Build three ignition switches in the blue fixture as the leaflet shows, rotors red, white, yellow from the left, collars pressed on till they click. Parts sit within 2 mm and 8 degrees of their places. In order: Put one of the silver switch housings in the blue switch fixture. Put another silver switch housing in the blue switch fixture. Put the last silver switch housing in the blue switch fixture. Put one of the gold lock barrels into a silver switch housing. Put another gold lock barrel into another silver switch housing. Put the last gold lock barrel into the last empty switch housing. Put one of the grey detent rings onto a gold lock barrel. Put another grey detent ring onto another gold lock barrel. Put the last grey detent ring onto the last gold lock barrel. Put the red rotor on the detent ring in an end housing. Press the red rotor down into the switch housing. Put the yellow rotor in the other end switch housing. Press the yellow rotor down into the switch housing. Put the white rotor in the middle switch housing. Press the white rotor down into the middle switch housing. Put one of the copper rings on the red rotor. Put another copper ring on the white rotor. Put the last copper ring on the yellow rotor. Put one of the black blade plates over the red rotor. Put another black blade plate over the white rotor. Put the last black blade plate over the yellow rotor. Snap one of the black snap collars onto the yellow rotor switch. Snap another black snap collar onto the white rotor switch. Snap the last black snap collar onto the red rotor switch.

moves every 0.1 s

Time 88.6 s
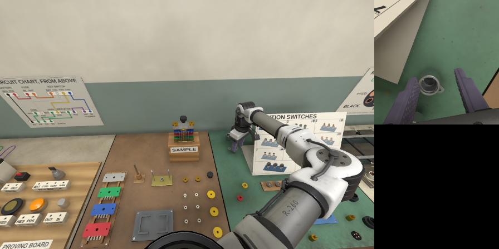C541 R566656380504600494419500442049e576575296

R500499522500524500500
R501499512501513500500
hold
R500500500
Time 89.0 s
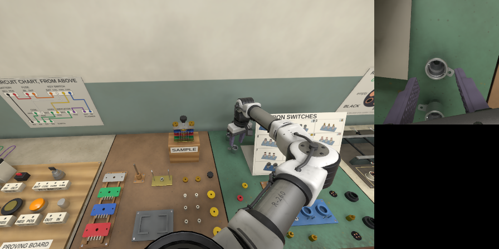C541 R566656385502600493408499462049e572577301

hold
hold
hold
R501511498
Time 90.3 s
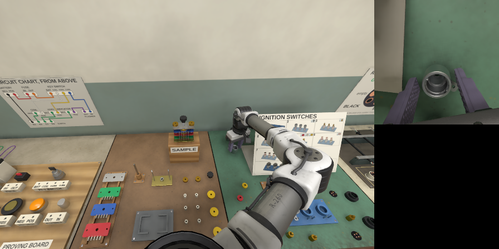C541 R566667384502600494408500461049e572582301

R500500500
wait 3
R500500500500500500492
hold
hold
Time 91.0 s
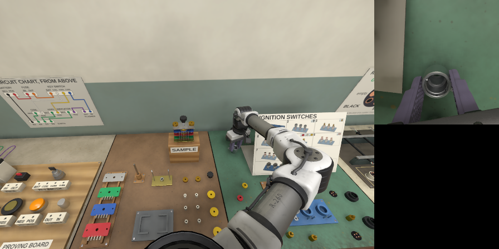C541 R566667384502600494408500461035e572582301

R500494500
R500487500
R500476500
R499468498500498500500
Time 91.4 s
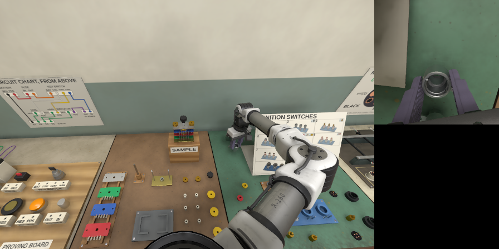C541 R566660384502600494408500461035e573580301

R498465493500492500500
R497468485500484500500
R495478476500475500500e514485477
R494487470500468500500e516491473
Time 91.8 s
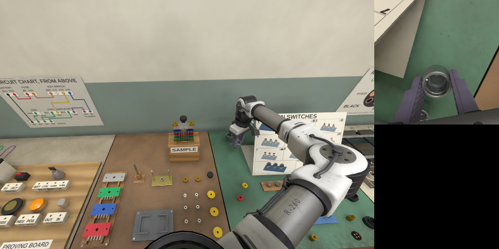C541 R564649377504600495421500438035e577572294

R496494465499464500500
R500495464499463500500
R507496463500465500500
R515499462500467500500
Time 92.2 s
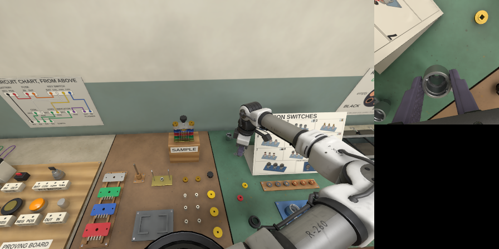C541 R565647363506600498461500408035e583569281

R524501462500470500500
R530503463499472499500
R534504464499475499500
R535504465499476500500
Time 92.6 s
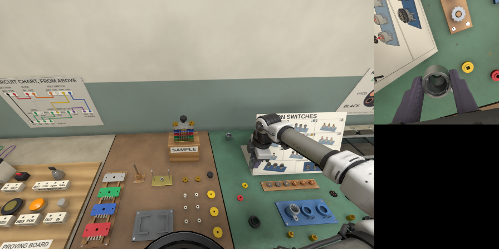C541 R577649348507600500498500400035e588568263

R537504465500476500500
R537504465500477500500
R538503464500477500500
R538502465499478500500
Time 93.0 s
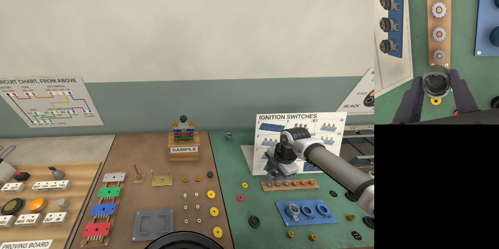C541 R590650335507600502527500404035e590568246

R539501466499478500500
R539501466500479500500
R539500465500479499500
R539499465500480499500
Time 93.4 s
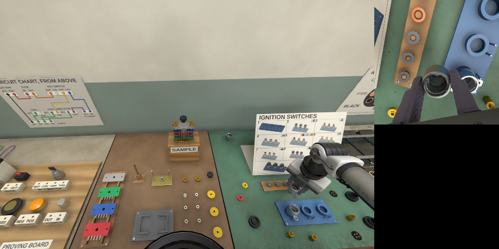C541 R608651320506600504557500418035e589569232

R537499468500481500500
R534501471500482500500
R525507479499487500500
R515512487499492499500
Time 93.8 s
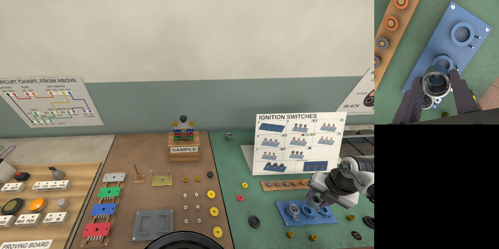C541 R620652309504600505573500432035e587571224

R506510495
hold
R501499500
hold
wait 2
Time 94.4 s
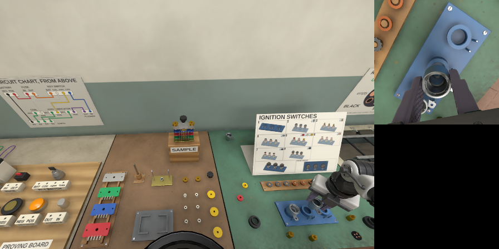C541 R621654309505600505574499433035e587573224

R498508498
R497515496
R497519496
R499516499
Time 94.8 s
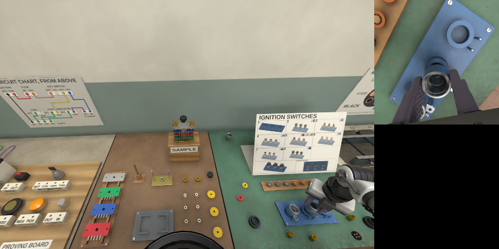C541 R620660307505600505574499433035e587575223

R499514500
R500512500
R500509500
R500505500501500500510
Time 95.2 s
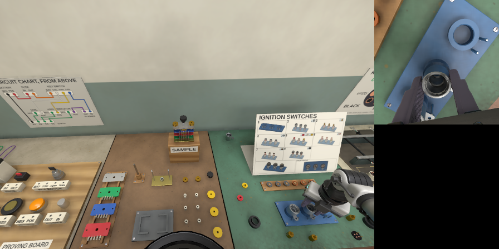C541 R620664308505600505574499433035e588578224

R500502500
hold
hold
hold
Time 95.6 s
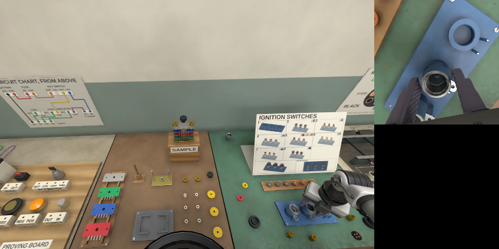C541 R620665307505600505574500433045e588578223

hold
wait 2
R500491500
R499482501
R496479504
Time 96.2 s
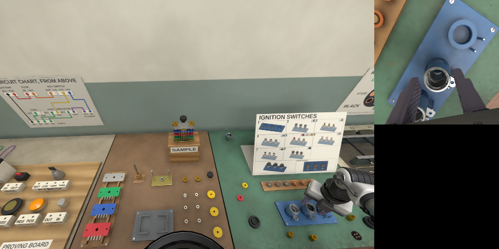C541 R620660308505600506574500433045e587576223

R491484510499499501504
R480491521
R470497531499499501500
R463500538499499501500
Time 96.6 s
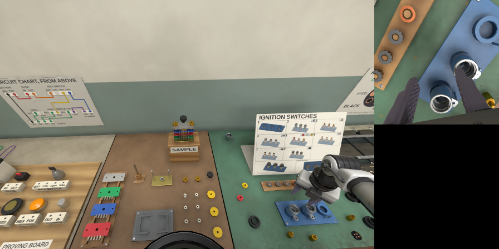C541 R611657317504600504575500434049e588573228

R460501540499498501500
R459500541
R459500541499499501500e503504536
R459500542499499501500
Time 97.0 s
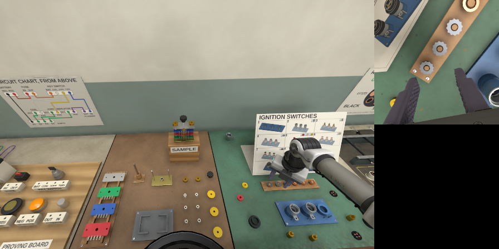C541 R595656333503600503576500436049e590573242

R459501542499499501500
R460500542499498501500
R459500541
R459500542500499501500
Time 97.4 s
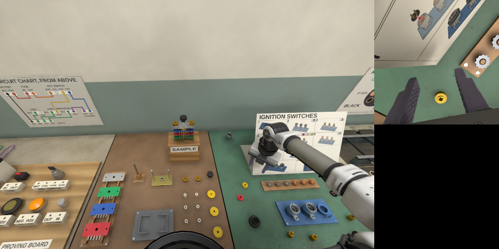C541 R578656350502600501578499437049e590574260

R459500542500499501500
R462500544499498501500
R465499546499497501500
R473499549500496501500
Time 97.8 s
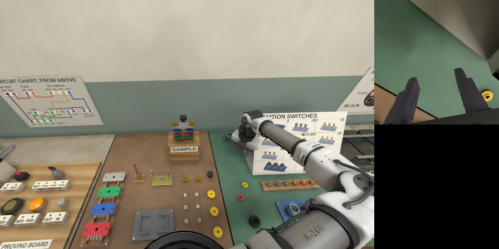C541 R564656368500600500580500439049e584576280

R480499552500495501500
R490499555500494500500
R497499556500493500500
R504498557501492500500
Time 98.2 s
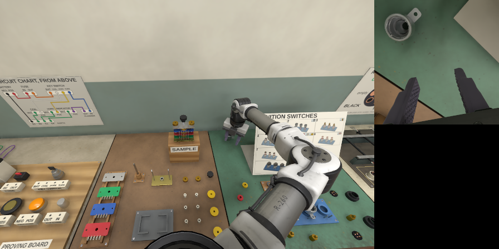C541 R560656391500600499585500447049e573580300

R507498555501492500500
R507499546501493500500
R505500533501495499500
R503500518
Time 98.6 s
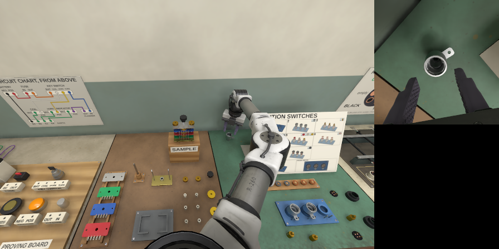C541 R562656406499600499589500454049e557584317

R502499507501499499500
hold
R501500500500500500500
hold
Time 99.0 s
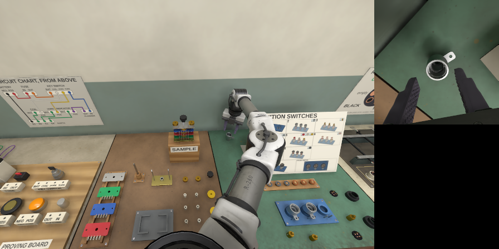C541 R562655408500600500589500454049e555584319

hold
hold
R501510499
R501521499
R501526500
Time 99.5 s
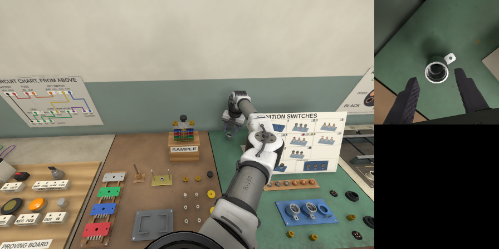C541 R563658408500600500589500454049e555586319

R500522500
R500513500
R500507500
hold
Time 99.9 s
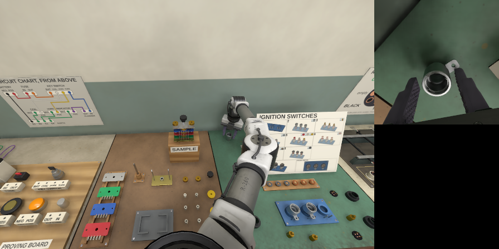C541 R563665408500600500589500454049e553590320

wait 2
R500499500500500500480
hold
R500500500
hold
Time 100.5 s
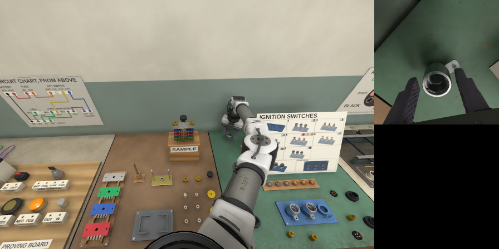C541 R563665408500600500589500454049e553590320

hold
hold
hold
hold
hold
R500500500500500500490
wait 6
R500494500
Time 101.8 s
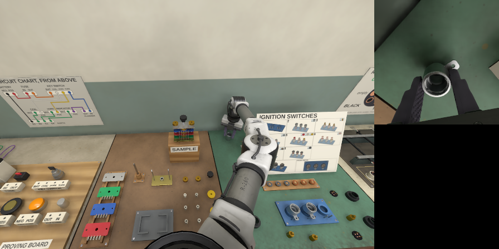C541 R563665408500600500589500454035e553590320

R500487500
R500476499
R500469497500501500500
R500467489500505500500
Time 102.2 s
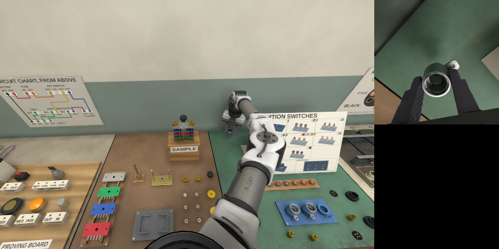C541 R563656407500600500589500453035e555585318

R500471477500511500500
R500482464500517500500
R499492456500521501500
R499498451499523501500
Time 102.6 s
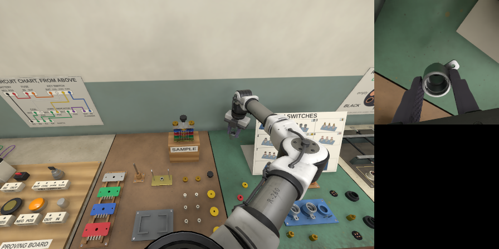C541 R562650395501600501577500437035e569578305

R499499449499524501500
R499499448499524501500
R500499449500524500500
R504500449500524500500
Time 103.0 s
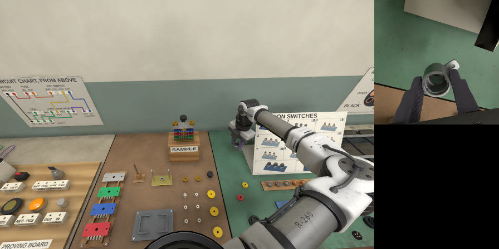C541 R562649375500600500552500415035e581573287

R509500450499523500500
R519500452499522501500
R528500455500519501500e514498454
R537500459500516501500
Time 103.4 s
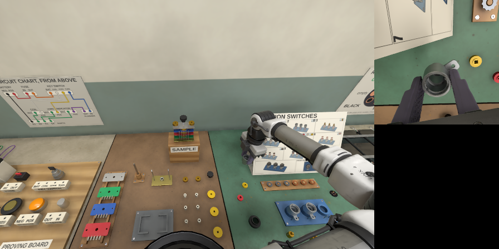C541 R570650353500600500522500402035e587571269

R543500464500514500500
R546501467499513500500
R548500469499512500500
R548500469500511500500
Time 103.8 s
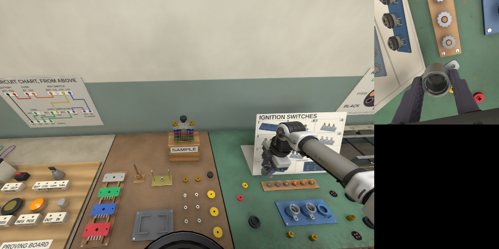C541 R589650340500600500504500400035e590570253

R548500469500510499500
R548500469500511500500
R548500469500511500500
R548500469500511500500
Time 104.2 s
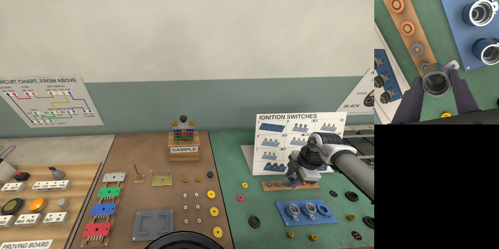C541 R608650327500600500489500401035e590571242

R547500469500511499500
R547500469500511500500
R547501469500511500500
R545500470500510500500
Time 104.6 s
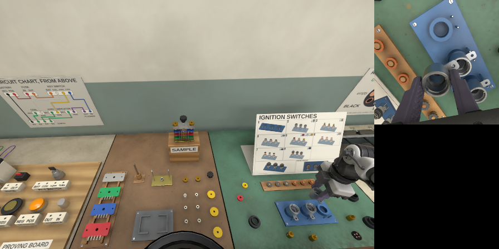C541 R628650315500600500474500403035e590572235

R540501473500509499500
R529507481500507499500
R518512489500504500500
R508510496499502500500
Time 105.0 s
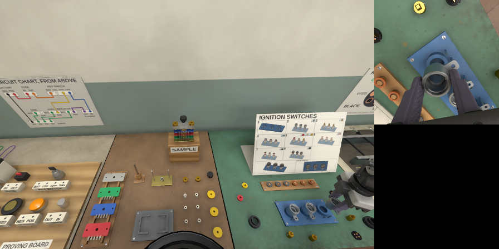C541 R638654308500600500466500406035e590575234

hold
hold
hold
hold
R497508501
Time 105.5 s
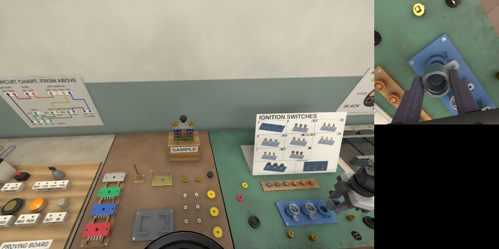C541 R638654308500600499466500406035e590575234

R495515502
R495518501
R498515501
R499514500501500500500
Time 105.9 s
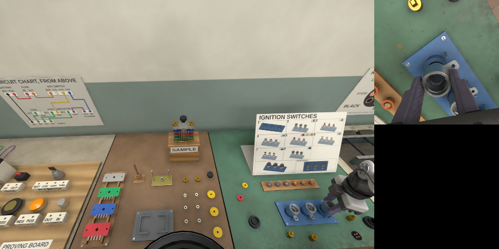C541 R637660308500600499466499406035e590578234

R500513500
R501509499
R500505500500500500510
R500502500
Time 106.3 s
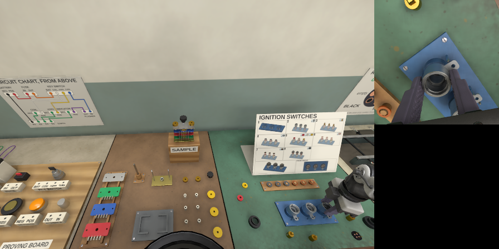C541 R637664308500600500466500406035e590581235

hold
hold
hold
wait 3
R500491500
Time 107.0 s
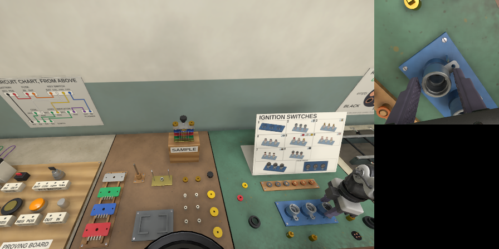C541 R637665308500600500466500406045e590581235

R499483500
R493480500500499500500
R485484501500497500474
R469491504500493500500
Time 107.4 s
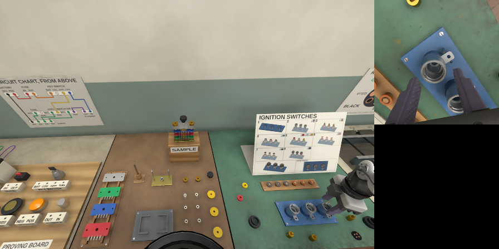C541 R634658308500600500467500406045e589576233

R456497505500490500500
R446500505500489500500
R443500506500488500500
R441500506499488500500
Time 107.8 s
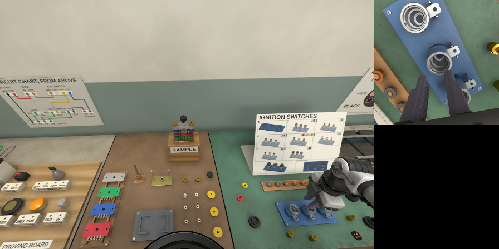C541 R617657310501600500479501402023e588572227

R441501506499488501500
R442501506500488501500e499497497
R442500505500488501500e500499501
R442500506500488500500e501499505
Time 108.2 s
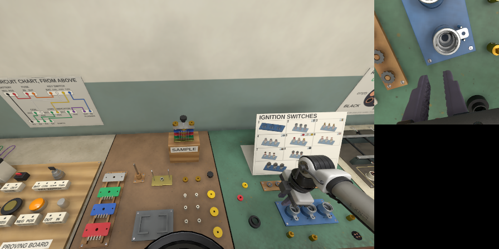C541 R590657313500600500499500400019e588570226

R442500506500487500500
R441501506500487501500
R441501506500488501500
R441501506500488501500
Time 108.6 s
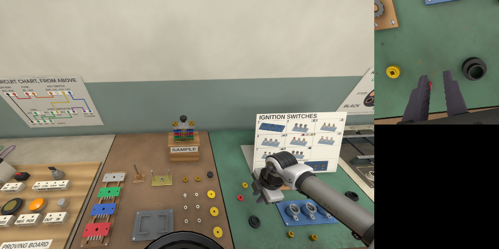C541 R567657315500600500516500401019e589569232

R442500506500488500500
R442500506499488500500e504504534
R441500506499488500500e503507540
R441501506500488501500
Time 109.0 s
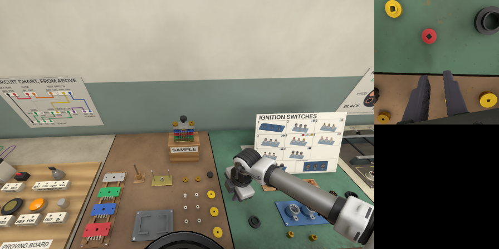C541 R546657317501600500530500405019e590570245

R441501506500487501500
R441500506500487500500
R441500506500488500500
R441500506500488501500e485513559
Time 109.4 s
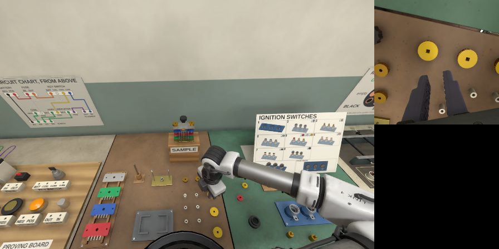C541 R519657319501600500549500413019e588573267

R441500506500488501500
R441500506500488501500
R441500506500488500500
R441500505500488500500
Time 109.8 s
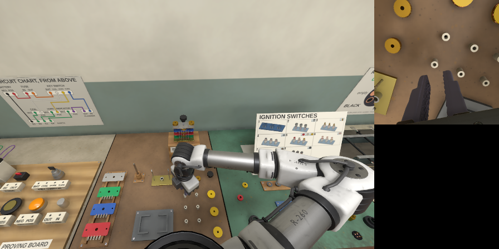C541 R499656321500600500561500421019e578577292

R441500505500487500500
R441500506500487501500e456513553
R443500506500488501500
R452500505501490501500
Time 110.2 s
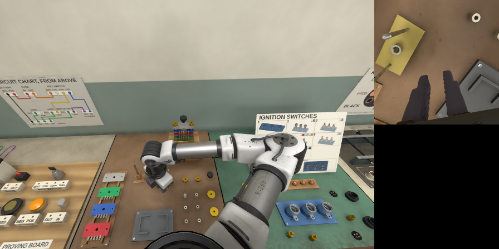C541 R475657324500600499574499433019e560581314

R464500503501493500500
R480499502500496500500
hold
R500500500500500501500
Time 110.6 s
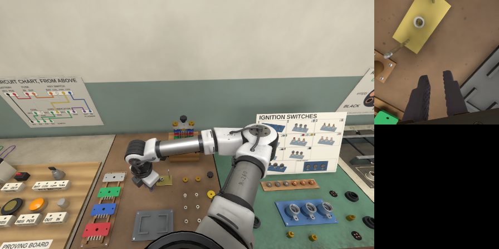C541 R462657325501600500580499440019e551582322

hold
hold
B500499500
B499497500
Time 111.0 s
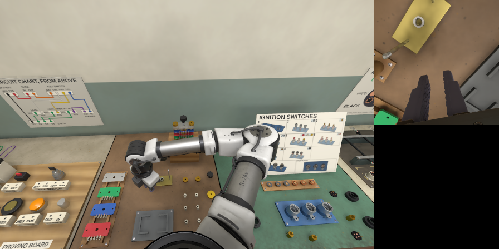C541 R463657325500600500580500440019e552582321

B498493500
B497489500
B495486500
B494483500
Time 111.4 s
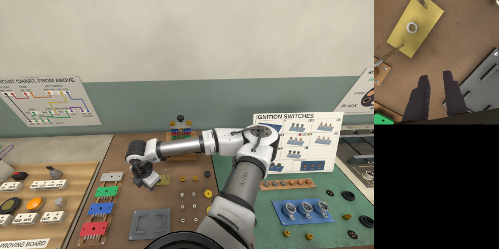C541 R463657325500600500580500440019e552582321

B493479500
B492476500
B490473500
B489470500
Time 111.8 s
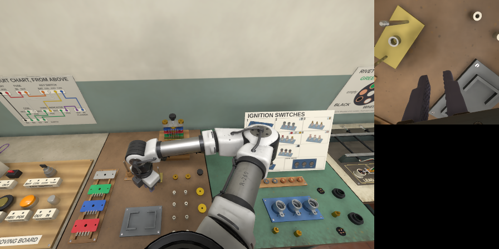C541 R463657325500600500580500440019e552582321

B489467500
B488464500
B487462500
B486459500
